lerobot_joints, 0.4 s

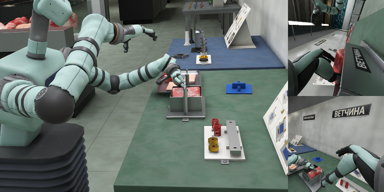R joints 91 71 -30 127 -122 66 -116, 477 -45 332, 11 73 -67, 90 21 38, 81, tips 13 -10 103, 18 89 104, 3 90 105. L joints 42 49 -1 93 127 -70 -61, 613 226 80, 56 -46 -69, 1 83 -55, 23, tips 13 -15 104, 13 -64 105, 5 -37 53. Torso joints 134. Base. Camera 664 -1268 558, -14 94 -31, 99 13 -6
{"right_j1.pos": 91.2, "right_j2.pos": 71.4, "right_j3.pos": -30.2, "right_j4.pos": 127.2, "right_j5.pos": -121.9, "right_j6.pos": 65.6, "right_j7.pos": -116.2, "right_grip.pos": 100, "right_thumb_x.pos": 12.6, "right_thumb_y.pos": -10.3, "right_thumb_z.pos": 103.3, "right_index_x.pos": 17.8, "right_index_y.pos": 89.0, "right_index_z.pos": 104.3, "right_middle_x.pos": 3.4, "right_middle_y.pos": 89.6, "right_middle_z.pos": 105.3, "left_j1.pos": 42.0, "left_j2.pos": 49.4, "left_j3.pos": -1.2, "left_j4.pos": 92.7, "left_j5.pos": 127.5, "left_j6.pos": -69.7, "left_j7.pos": -60.5, "left_grip.pos": 28, "left_thumb_x.pos": 13.5, "left_thumb_y.pos": -14.9, "left_thumb_z.pos": 104.2, "left_index_x.pos": 13.1, "left_index_y.pos": -63.5, "left_index_z.pos": 105.2, "left_middle_x.pos": 5.1, "left_middle_y.pos": -37.4, "left_middle_z.pos": 53.4, "t1.pos": 134.4, "forward.pos": 0.0, "left.pos": 0.0, "turn_left.pos": 0.0}

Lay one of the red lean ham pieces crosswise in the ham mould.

{"right_j1.pos": 91.1, "right_j2.pos": 71.5, "right_j3.pos": -30.1, "right_j4.pos": 127.3, "right_j5.pos": -121.9, "right_j6.pos": 65.6, "right_j7.pos": -116.2, "right_grip.pos": 100, "right_thumb_x.pos": 12.6, "right_thumb_y.pos": -10.3, "right_thumb_z.pos": 103.3, "right_index_x.pos": 17.8, "right_index_y.pos": 89.0, "right_index_z.pos": 104.3, "right_middle_x.pos": 3.4, "right_middle_y.pos": 89.6, "right_middle_z.pos": 105.3, "left_j1.pos": 39.8, "left_j2.pos": 45.6, "left_j3.pos": 1.0, "left_j4.pos": 90.1, "left_j5.pos": 130.8, "left_j6.pos": -70.0, "left_j7.pos": -65.0, "left_grip.pos": 10, "left_thumb_x.pos": 12.5, "left_thumb_y.pos": -25.9, "left_thumb_z.pos": 102.2, "left_index_x.pos": 13.9, "left_index_y.pos": -53.2, "left_index_z.pos": 103.4, "left_middle_x.pos": 5.1, "left_middle_y.pos": -37.4, "left_middle_z.pos": 52.4, "t1.pos": 134.5, "forward.pos": 0.0, "left.pos": 0.0, "turn_left.pos": 0.0}
